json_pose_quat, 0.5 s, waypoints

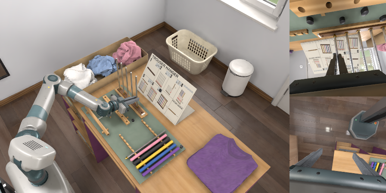R 332 -505 312, 0 0 -100, 0 100 0, 128. L 743 297 134, 94 0 -34, 0 100 0, 9. Base. Camera 143 -552 1442, 39 49 -78, 79 -62 0
{"right": {"position": [0.332, -0.505, 0.312], "rotation": [0.001, 0.000, -1.000, -0.001], "gripper": 0.128}, "left": {"position": [0.743, 0.297, 0.134], "rotation": [0.573, -0.001, 0.820, -0.001], "gripper": 0.009}, "base": [0.000, 0.000, 0.000]}

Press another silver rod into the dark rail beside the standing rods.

{"right": {"position": [0.331, -0.506, 0.312]}, "left": {"position": [0.742, 0.296, 0.110], "rotation": [0.565, -0.001, 0.825, 0.000], "gripper": 0.001}}
